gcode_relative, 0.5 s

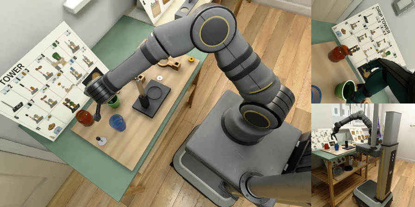R 539 243 902, 5 -23 -97, 98 21 1, 80, tips 13 -7 104, 18 85 105, 3 86 105. Base. Camera 137 320 1486, 33 -29 -90, -77 -64 -8

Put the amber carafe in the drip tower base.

G91 G1 X39.9 Y41.3 Z-10.4 A31.6 B6.8 C3.7 S80.0
